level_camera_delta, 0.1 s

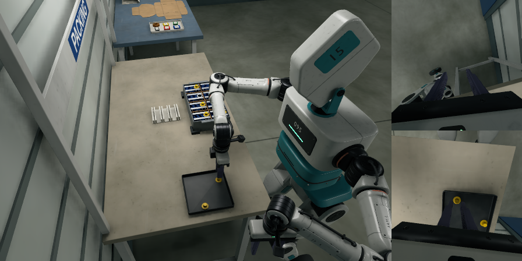R 92 970 723, 0 100 0, 12 0 -99, 24. L 213 893 352, 0 100 0, -100 0 -3, 60. Base. Camera 1038, -1 70 72, 100 1 0

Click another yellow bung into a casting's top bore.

R500504500500500500500 L500500500 B500500500
